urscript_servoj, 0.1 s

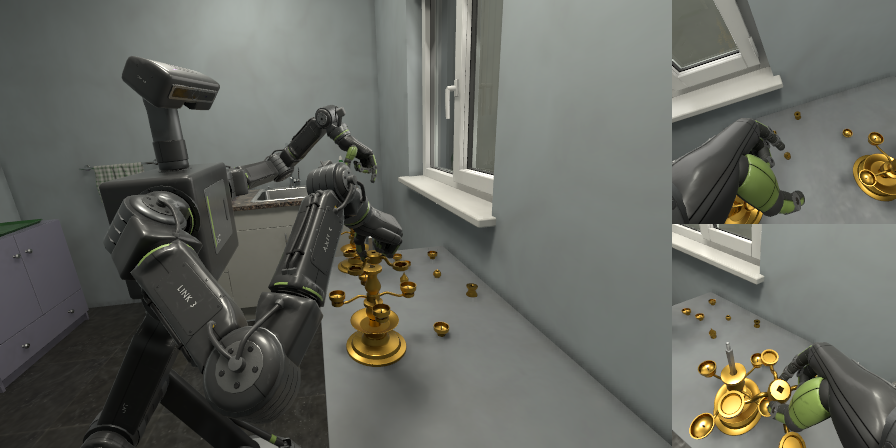R joints 52 46 -32 126 67 -87 57, 437 -125 310, -8 40 -91, 98 18 -1, 15, tips 16 26 124, 17 67 125, 7 45 62, -10 43 56, -22 42 51. L joints 91 62 -57 104 88 -91 56, 476 259 414, -11 -36 -93, -98 -11 16, 41, tips 15 -8 124, 15 -85 126, 6 -44 74, -10 -40 66, -22 -39 59. Torso joints 456. Base. Camera 321 -762 572, 6 96 -28, 99 -9 -8
servoj([0.9153, 0.8029, -0.5622, 2.1978, 1.1630, -1.5233, 1.0035]) # right
rq_move(215) # right
set_thumb([0.016, 0.026, 0.124]) # right
set_index([0.017, 0.067, 0.125]) # right
set_middle([0.007, 0.045, 0.062]) # right
set_ring([-0.010, 0.043, 0.056]) # right
set_little([-0.022, 0.042, 0.051]) # right
servoj([1.5798, 1.0820, -0.9890, 1.8190, 1.5382, -1.5906, 0.9829]) # left
rq_move(146) # left
set_thumb([0.015, -0.008, 0.124]) # left
set_index([0.015, -0.085, 0.126]) # left
set_middle([0.006, -0.044, 0.074]) # left
set_ring([-0.010, -0.040, 0.066]) # left
set_little([-0.022, -0.039, 0.059]) # left
set_torso([0.456])
set_base([0.000, 0.000, 0.0000])

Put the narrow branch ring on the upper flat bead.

servoj([1.0774, 0.6650, -0.6199, 2.1545, 1.1524, -1.6365, 1.1102]) # right
rq_move(255) # right
set_thumb([0.019, 0.049, 0.117]) # right
set_index([0.019, 0.043, 0.117]) # right
set_ring([-0.011, 0.042, 0.056]) # right
set_little([-0.021, 0.042, 0.051]) # right
servoj([1.5795, 1.0837, -0.9882, 1.8207, 1.5395, -1.5900, 0.9834]) # left
rq_move(145) # left
set_index([0.015, -0.086, 0.126]) # left
set_little([-0.021, -0.040, 0.059]) # left
set_base([0.000, 0.000, -0.0001])
